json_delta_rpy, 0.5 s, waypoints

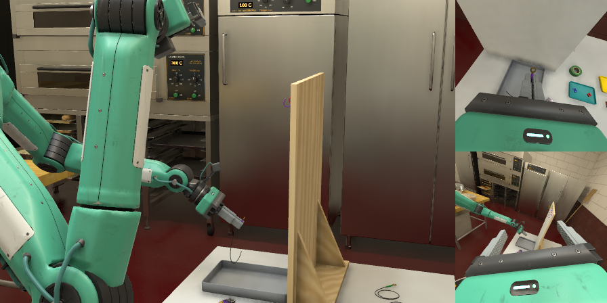R 434 -236 717, 44 89 -15, 84 -34 42, 110. L 730 255 197, 71 -39 -59, -49 -87 -2, 4. Camera 226 -1181 725, 31 93 -21, 95 -31 -1

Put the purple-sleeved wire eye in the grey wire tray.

{"right": {"position": {"x": 0.1, "y": -0.1, "z": -0.1}, "rotation": {"roll": 0.0, "pitch": -0.1, "yaw": 0.0}}, "left": {"position": {"x": -4.1, "y": 5.7, "z": -33.1}, "rotation": {"roll": -0.2, "pitch": -0.5, "yaw": 0.6}, "grip": 0.05}}
